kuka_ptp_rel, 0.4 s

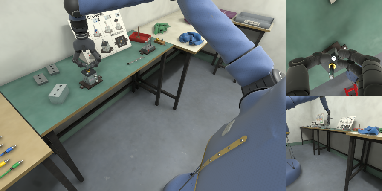R joints 122 17 -129 73 -71 37 -81, 933 -151 891, 1 0 -100, -73 -69 -1, 16, tips 0 -20 158, 15 19 160, -15 19 160. Torso joints 444. Base. Camera 276 383 1420, 34 -64 -69, -87 -50 4

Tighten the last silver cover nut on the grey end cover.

PTP_REL {A1 0.71, A2 -0.95, A3 -2.22, A4 -0.06, A5 1.98, A6 1.51, A7 -12.74}
GRIP(7.9)
SET_thumb({thumb_x 0.0, thumb_y 2.0, thumb_z 0.2})
SET_index({index_x 0.0, index_y -2.8, index_z -0.2})
SET_middle({middle_x 0.0, middle_y -2.6, middle_z -0.2})
